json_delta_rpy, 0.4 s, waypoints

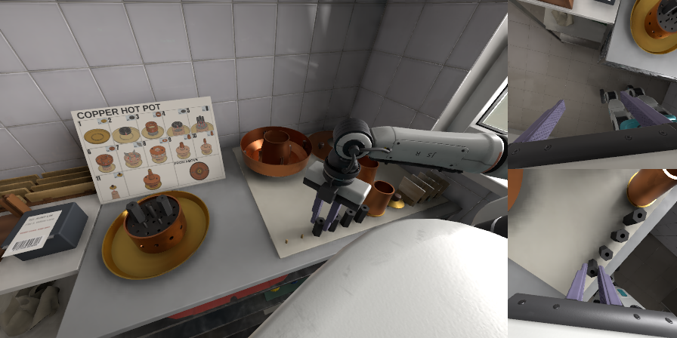R 261 -392 922, 0 0 -100, -99 -15 0, 24. L 331 290 1129, 0 0 -100, 0 -100 0, 128. Base. Head -40 40. Camera 136 -54 1368, 59 -49 -64, -64 -77 0

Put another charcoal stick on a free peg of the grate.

{"right": {"position": {"x": 0.0, "y": 0.0, "z": 8.0}, "rotation": {"roll": -0.3, "pitch": 0.2, "yaw": 0.4}, "grip": 0.00}, "left": {"position": {"x": 0.1, "y": 0.0, "z": 0.0}}}
